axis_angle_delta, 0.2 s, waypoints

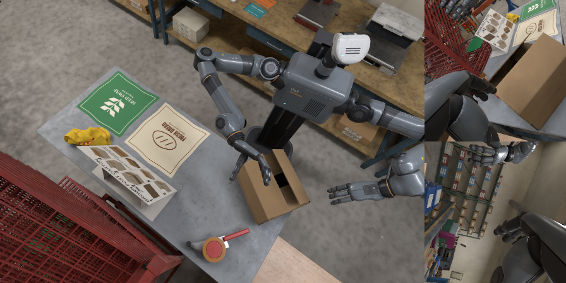R 625 -95 471, 92 31 -22, -23 92 32, 96, tips 17 -13 122, 29 106 123, 6 107 125, -18 107 121. L 464 270 371, -1 0 -100, -50 87 0, 96, tips 17 13 122, 29 -106 123, 6 -107 125, -18 -107 121. Base. Camera 921 -151 1299, -40 -13 -91, -45 89 7

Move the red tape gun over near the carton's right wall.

right position: 0.8 0.7 -2.8; rotation: 0.14 0.97 -0.17 16.8; index: 0.0 -0.1 0.0; middle: 0.0 -0.1 0.0; ring: 0.0 0.0 0.0
left position: 0.0 0.0 0.0; thumb: 0.0 -0.1 0.0; index: 0.0 -0.1 0.0; middle: 0.0 0.0 0.0; ring: 0.0 0.0 0.0
base: 0.0 0.0 0.0
